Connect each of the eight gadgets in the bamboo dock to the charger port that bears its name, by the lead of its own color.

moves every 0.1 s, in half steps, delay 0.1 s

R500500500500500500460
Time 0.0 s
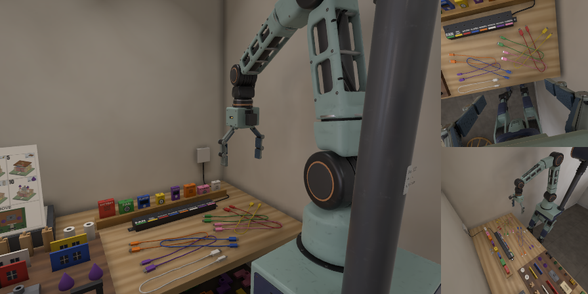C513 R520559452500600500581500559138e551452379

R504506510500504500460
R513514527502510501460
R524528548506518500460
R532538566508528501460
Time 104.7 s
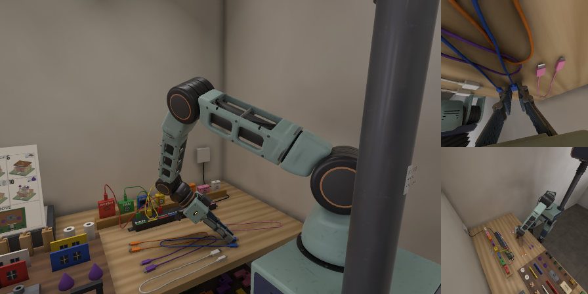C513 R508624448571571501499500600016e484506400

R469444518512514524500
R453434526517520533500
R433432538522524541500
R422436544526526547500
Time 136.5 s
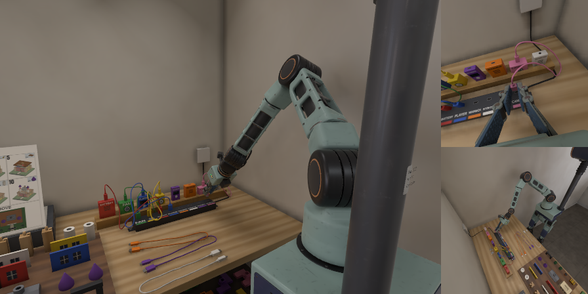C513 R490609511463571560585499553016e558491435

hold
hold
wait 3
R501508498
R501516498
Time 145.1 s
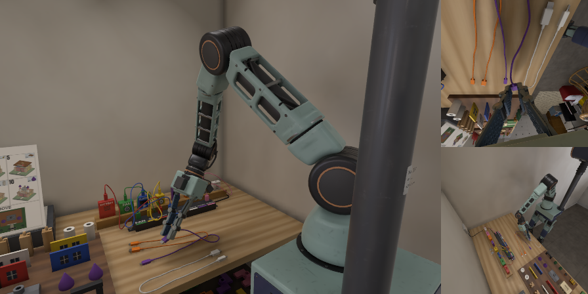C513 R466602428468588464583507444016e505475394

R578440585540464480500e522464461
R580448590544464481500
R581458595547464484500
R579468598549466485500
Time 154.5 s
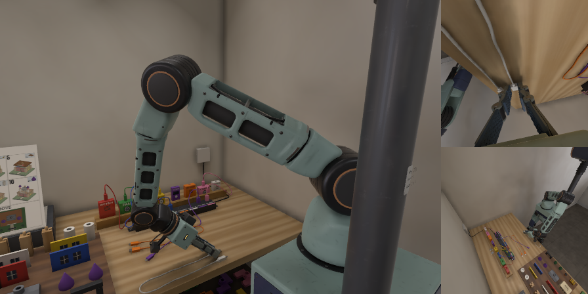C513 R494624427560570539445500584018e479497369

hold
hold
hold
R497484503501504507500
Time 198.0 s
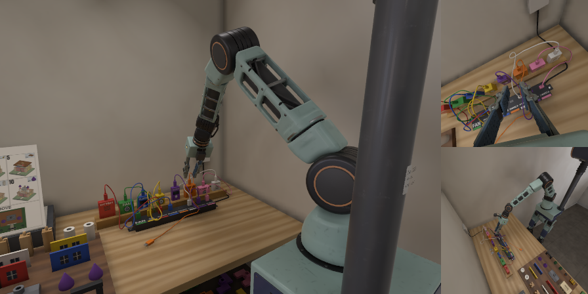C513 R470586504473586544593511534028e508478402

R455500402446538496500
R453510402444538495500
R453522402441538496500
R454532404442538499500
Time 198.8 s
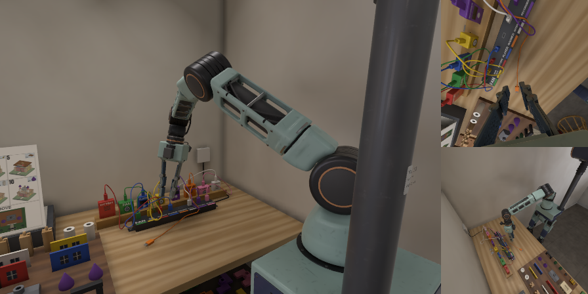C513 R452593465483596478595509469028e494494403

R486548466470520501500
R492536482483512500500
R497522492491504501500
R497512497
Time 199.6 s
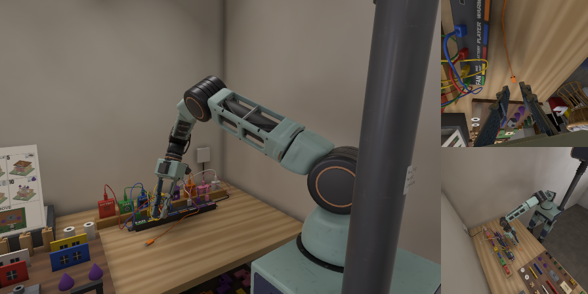C513 R448605456479588458589499454028e493505411

R494514489492504503500
R487528480486504509500
R483542478480506513500
R482548475475508514500
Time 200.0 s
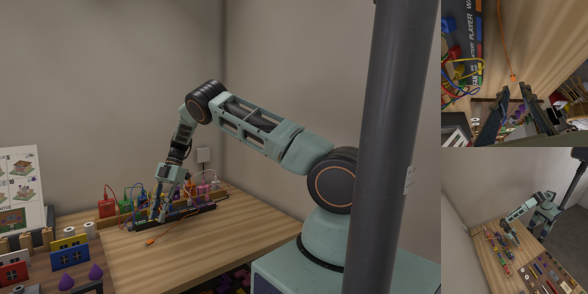C513 R446609453474584453587500451028e493507413

R487550480475508514500
R491548484478506513500
R494542489487504510500
R494536493494502504500
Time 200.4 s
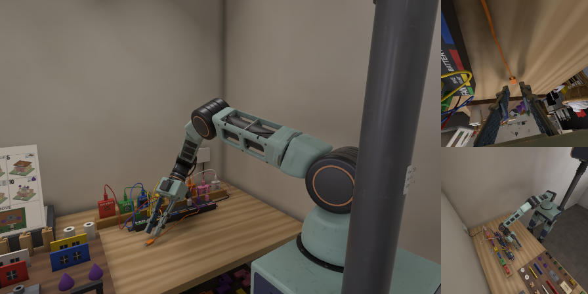C513 R444620449464572441585499447028e496519422

R496526494e494524500
R499518497
hold
hold
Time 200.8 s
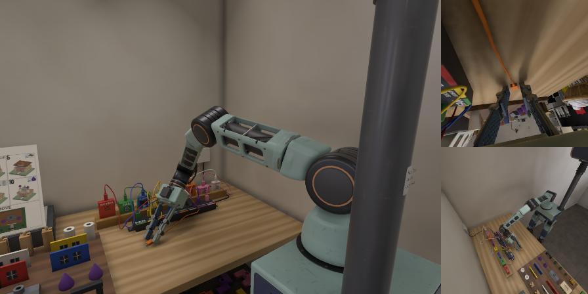C513 R443624448463571440585499447028e495524423

hold
R500504500500500500472
hold
hold
hold
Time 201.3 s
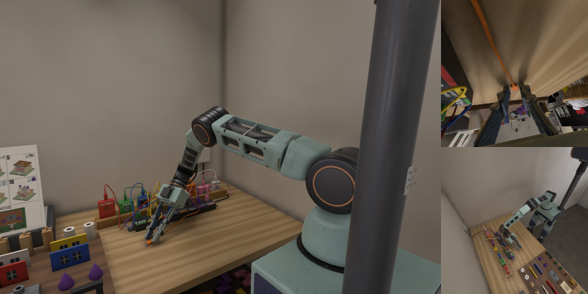C513 R443624448462570440585500447020e496525423

hold
hold
hold
hold
R500482500509496499500
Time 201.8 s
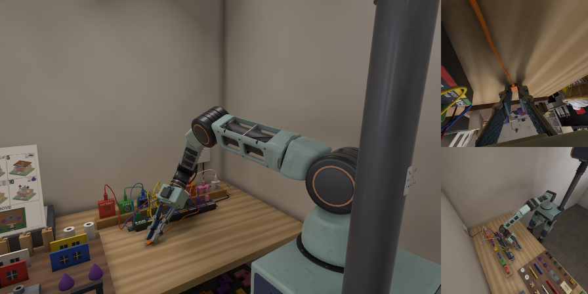C513 R443624448462570440585500447016e496525423

R503458503518490499500
R509430514533482498500
R522420526546476499500
R535418542556470499500
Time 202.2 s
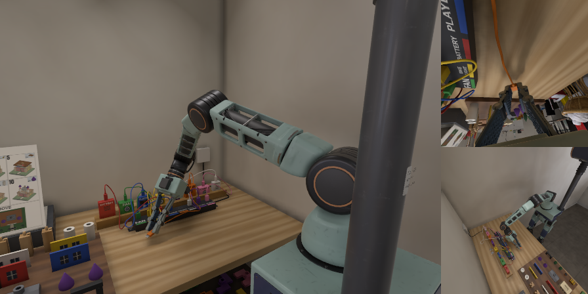C513 R444614451468581450589508455016e494514418

R548424553563466499500
R553436562565464498500e508408421
R555446567565464498500e513420425
R555458572567464499500
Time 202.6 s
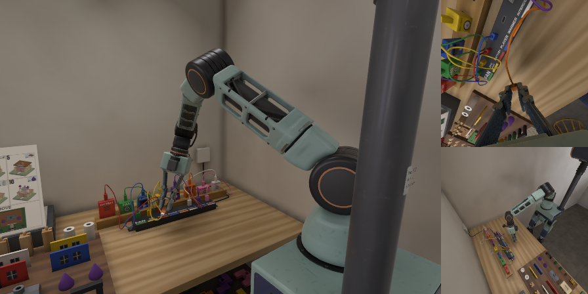C513 R455599462476596485597522487016e495490402

R552472575567464499500
R542490579567464499500
R527506578563468499500
R513516559546476499500
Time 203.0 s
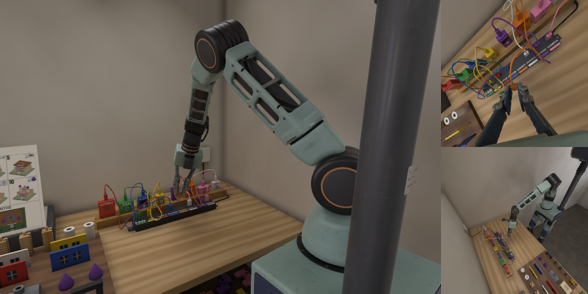C513 R464594478474593526595520524016e502477392

R503518536530486499500
R496518522522490500500
R495522517517490500500
R496522520517490500500
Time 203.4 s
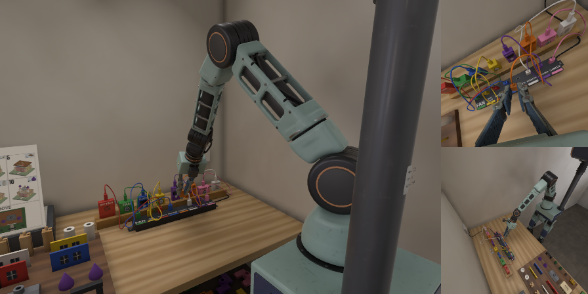C513 R465599486470585544591511540016e510475400

R501524520518490499500
R499516519518490499500
R490522524525486501500
R483534527529484503500
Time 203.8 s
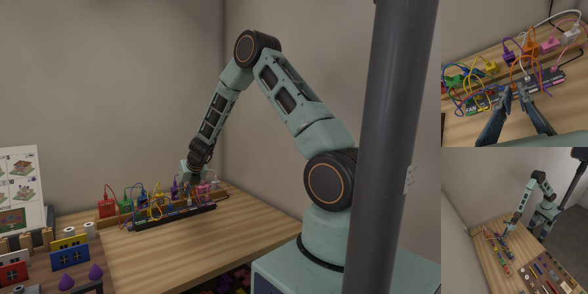C513 R465602490469579552588504546016e524477414

R478532522524488505500
R486526507511494504500
R494516500
R500510500500498500500
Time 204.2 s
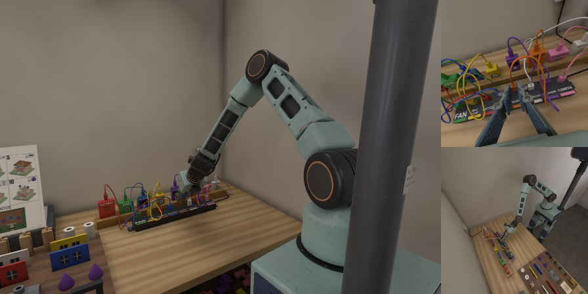C513 R462609493463571560585499553016e533487429

hold
hold
hold
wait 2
R500508500
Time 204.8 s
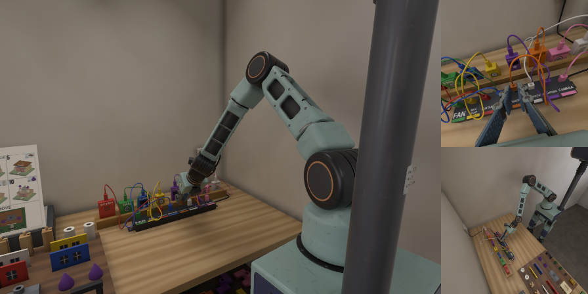C513 R462610493463571560585499553016e533488430

R500516500
R500518500
R500516500
R501516498
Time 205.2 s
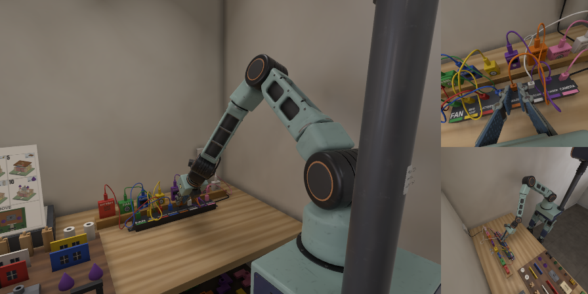C513 R462613493463571560584499553016e533491431

R501520498
R501530496e504524517
R502538494e503528519
R504534495e501522513
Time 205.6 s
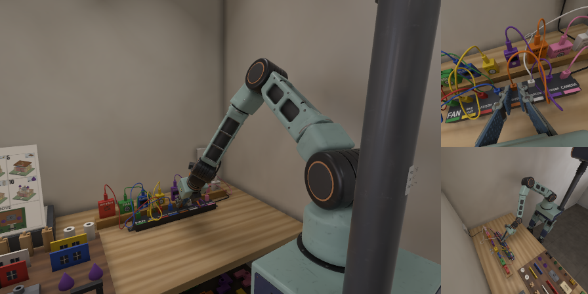C513 R462615493462570561585499553016e534494434

hold
hold
R501512498
R497498501
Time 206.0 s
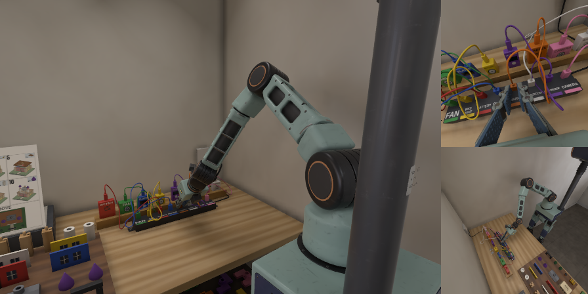C513 R462615493462569562585499553016e534494434

R497494503
hold
hold
R499498502
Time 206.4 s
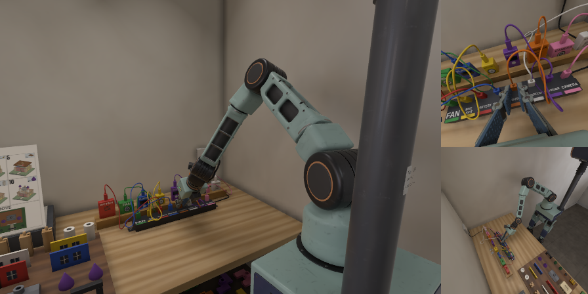C513 R462615494463572559585499553016e533492432

R499500502502500501512
hold
hold
hold
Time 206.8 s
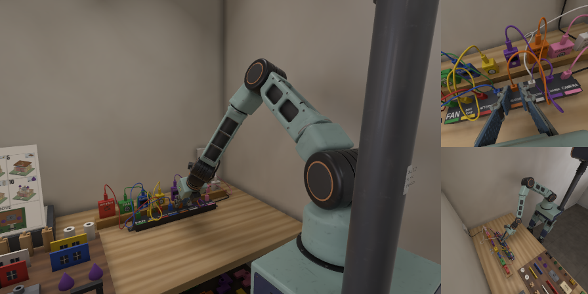C513 R461615494463571560585499553028e533493432

R501502498
hold
hold
hold
R508484486
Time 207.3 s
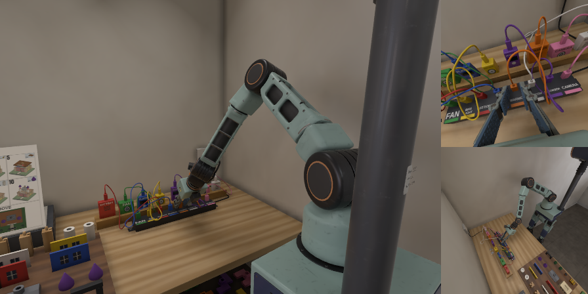C513 R462615494463571560585499553028e533493433

R517466473
R525442458
R531428450498500499500
R534408442494500498500e526406420
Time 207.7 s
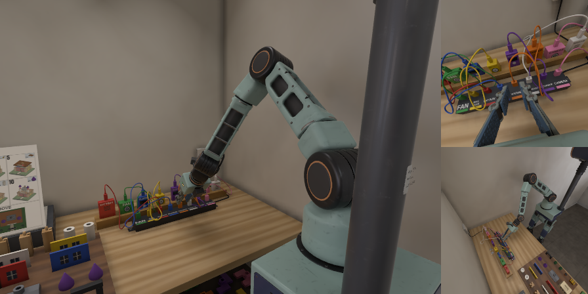C513 R466604486463571560584499553028e537481425

R533398440491500496500e521400394
R526394446491502494500e507404374
R521396452492502493500
R512416464493500495500
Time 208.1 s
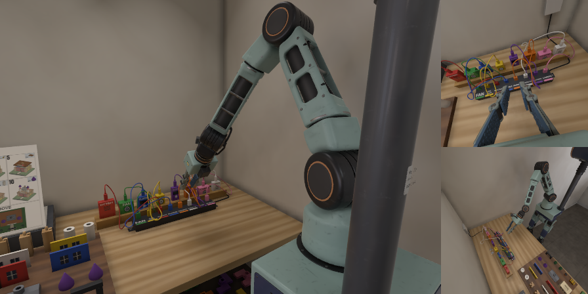C513 R473582474466576556585499553028e540461399

R504442478
R503462488
R501468492498500499500
R501470492
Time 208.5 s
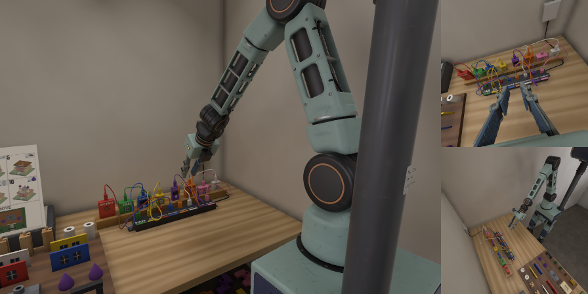C513 R474571470466577554585500553028e539456386

R503476493498500499500
R502488494
R501494498
hold
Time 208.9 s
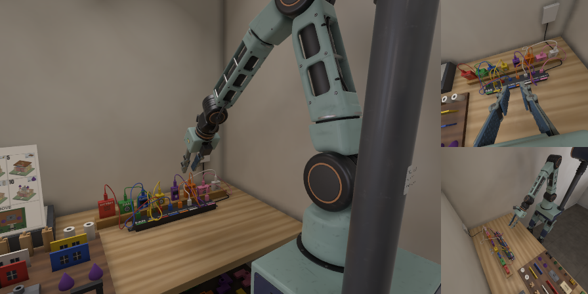C513 R474568469467577554585500553028e543454384

hold
hold
hold
hold
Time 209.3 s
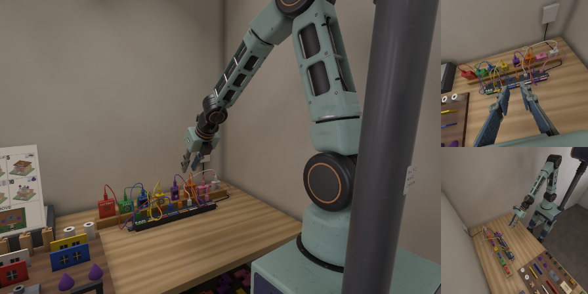C513 R474568469467577554585500553028e543454385

hold
hold
hold
hold
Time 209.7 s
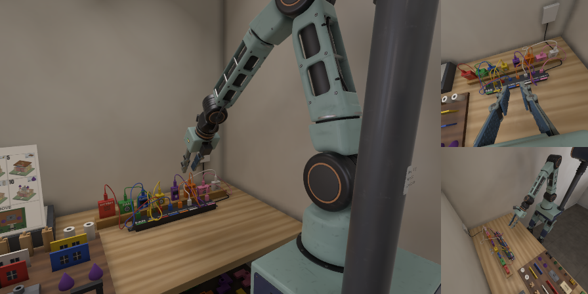C513 R474568469467577554585500553028e543454385

done
